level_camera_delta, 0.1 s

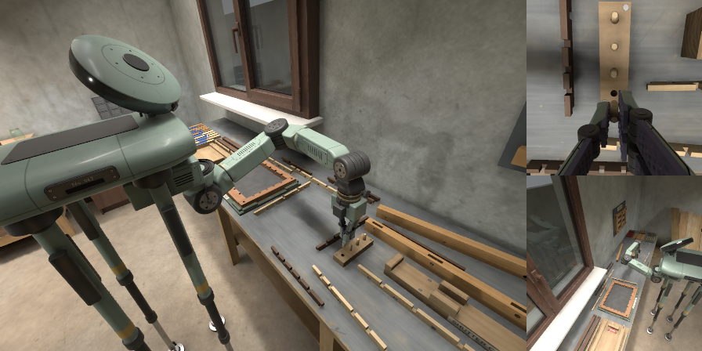R 191 569 533, 1 100 0, 55 0 -83, 9. Base. Camera 672, -6 52 85, 99 12 0

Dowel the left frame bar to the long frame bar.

R494446514500503500491
